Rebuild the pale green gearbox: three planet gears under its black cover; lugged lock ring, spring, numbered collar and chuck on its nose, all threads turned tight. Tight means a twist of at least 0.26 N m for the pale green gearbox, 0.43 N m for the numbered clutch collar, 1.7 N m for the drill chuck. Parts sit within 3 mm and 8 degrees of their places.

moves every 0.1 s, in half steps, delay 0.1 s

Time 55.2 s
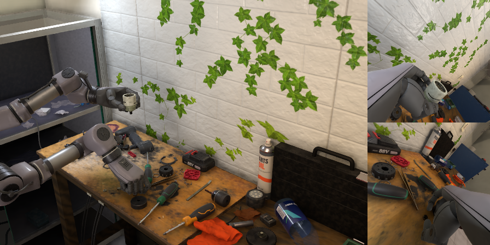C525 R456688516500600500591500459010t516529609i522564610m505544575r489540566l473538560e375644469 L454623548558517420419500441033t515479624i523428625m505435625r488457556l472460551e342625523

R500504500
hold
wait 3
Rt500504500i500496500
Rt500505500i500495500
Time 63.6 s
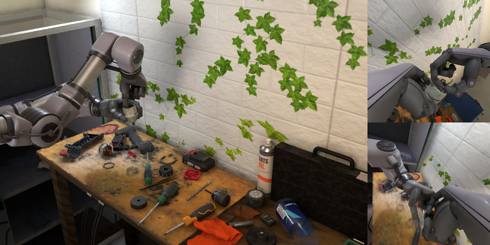C525 R452623545489599488504512599002t516533609i522555610m505545562r488543556l472540550e404610482 L455631545553513416415511448033t514479624i523429625m505435625r488457556l472460551e341623527

R497500500507468481500t501508496
R497502500504468480500
R497502500502470485500 L500498500
R497500500501472489500
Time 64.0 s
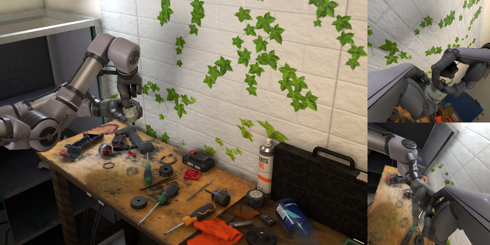C525 R452624545506600492481509598002t516533609i522555610m505545562r488543556l472540550e403612482 L455631545553513416416511448033t514479624i523429625m505435625r488457556l472460551e341623527

R500500500500482494500
hold
Lt508457482
R500502500500500500500
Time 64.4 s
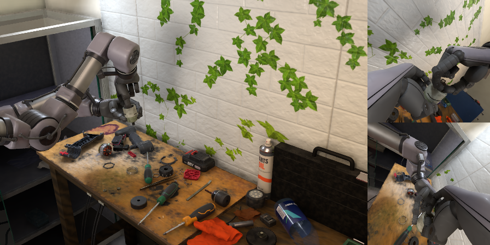C525 R452623545512599494468510594002t516534609i522555610m505545562r488543556l472540550e403611482 L455631545553513416416511448033t514479624i523429625m505435625r488457556l472460551e341623527

Rt500505498i499495497
Rt500502499i500498499
Rt500499500i500501500
hold
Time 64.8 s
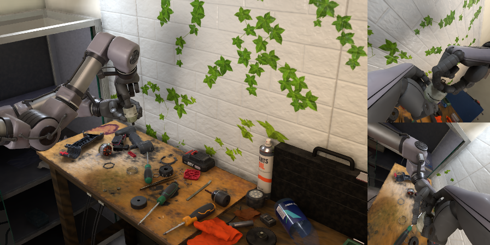C525 R452623545512599494468510594002t516533609i522555610m505545562r488543556l472540550e403611482 L455631545553513416416511448033t515479624i523429625m505435625r488457556l472460551e341623527

Rt500498500i500502500
hold
Rt500495500i500504500
Rt500494501i500505501
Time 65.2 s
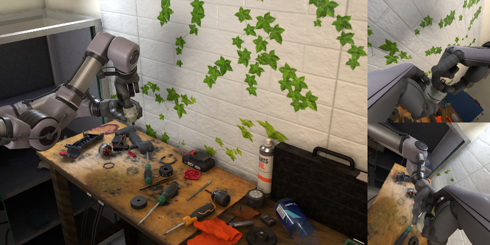C525 R452624545512599494468510594003t516533608i522556609m505545562r488543556l472540550e403611482 L455631545553513416415511448033t515479624i523428625m505435625r488457556l472460551e341623527

Rt500494501i500506501
Rt500495501
hold
Rt499499501i500502500m500499511r501497511l501497509
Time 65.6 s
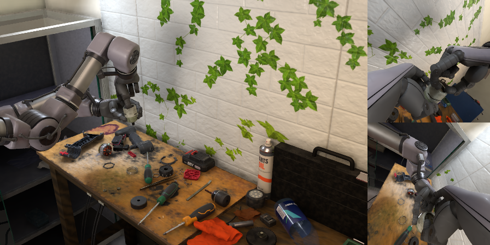C525 R452624545512599494468510594010t516528608i522562609m505545562r488543556l472540550e403611482 L455631545553513416416511448033t515479624i523428625m505435625r488457556l472460551e341623527

Rt499500500i500499500m500499512
Rt500503500i500497499m500500508r500498507l500499506
Rt500506499i500494498m500500499r500500498l500501499
R500500500t500506498i500495497m500500496l500500497
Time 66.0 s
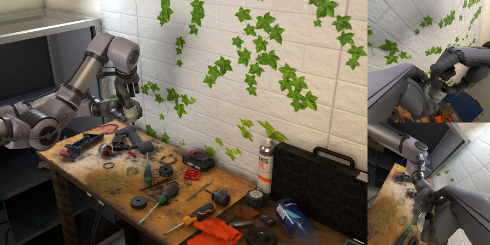C525 R452624545512599494468510594010t516528608i522561609m505544573r489540566l473537559e403611482 L455631545553513416416511448033t515479624i523428625m505435625r488457556l472460551e341623527

R500492500500504500500t500503499i500498499m500499498r500500499l500500499
R501484502502508499500t499499501i500504501m500500502r500500502l500500502
R505476503503516497500t499496502i500507503m500500504r500500503l500500503
R505474503503524497500
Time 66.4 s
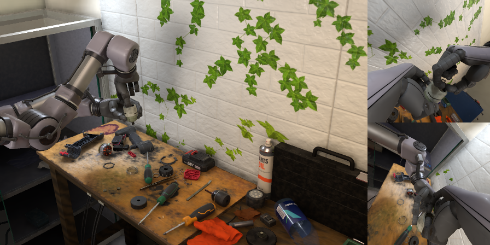C525 R452622545512599494471509595003t516532607i522558607m505543571r489540564l473538557e402611482 L455631545553513416415511448033t516479624i523428625m505435625r488457556l472460551e341623527

R505474503504528499500
R505476503504528499500
R505480503502522499500i500501500
R503486503502514499500
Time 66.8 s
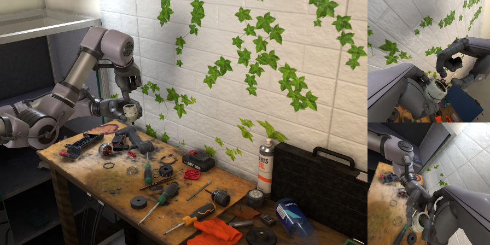C525 R453617546512599494490507599009t515529608i522563610m505543574r489540566l473538559e401611484 L455631545553513416415511448033t516479624i523428625m505435625r488457556l472460551e341623527

R501494502502508499500
hold
hold
hold
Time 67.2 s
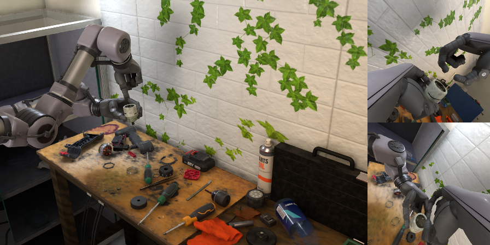C525 R453615546512599494497506600010t515529608i522564610m505543574r489540566l473538559e400611484 L455631545553513416415511448033t516479624i523428625m505435625r488457556l472460551e341623527

R504498483
R504496462500498503500
R507498435
R508504418501498504500
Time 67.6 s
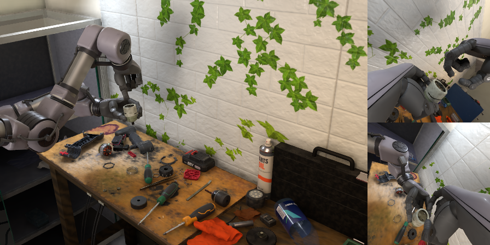C525 R454614541512599494497506600010t515529608i522564610m505543574r489540566l473538559e401613483 L455631545553513416415511448033t516479624i523428625m505435625r488457556l472460551e341623527

R505528408501498504500
R501554414501498504500
R496580432502498506500
R492598454501496507500
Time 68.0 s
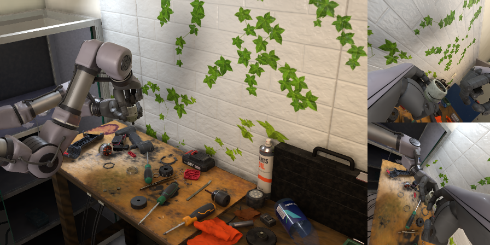C525 R455622522509599496495504600010t515529608i522564610m505543574r489540566l473538559e406625470 L455631545553513416415511448033t516479624i523428625m505435625r488457556l472460551e341623527

R489608470
R489610481501498504500
R485608492502498506500
R482608500502498506500
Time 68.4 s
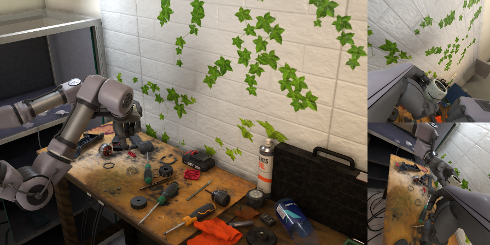C525 R452645516505600497493503600010t515529608i522564610m505543574r489540566l473538559e401640457 L455631545553513416415511448033t516479624i523428625m505435625r488457556l472460551e341623527

R475606514503498503500 Lt504457482m500518492
R471598528503498503500
R471586536501498504500
R473572539503498503500
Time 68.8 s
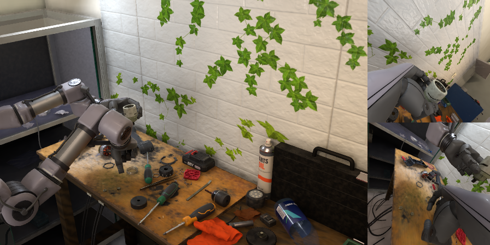C525 R446668520502600499491501600010t515529608i522564610m505543574r489540566l473538559e392648452 L455631545553513416415511448033t515479624i523428625m505435625r488457556l472460551e341623527

R478552533503498503500
R484532522
R494514511
hold
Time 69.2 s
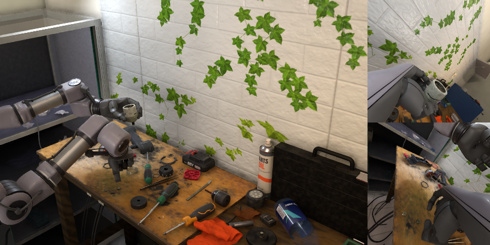C525 R442678526500600500490500599010t515529608i522564610m505543574r489540566l473538559e386649455 L455631545553513416415511448033t514479624i523428625m505435625r488457556l472460551e341623527

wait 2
R500500500
hold
R502508499
R502522499
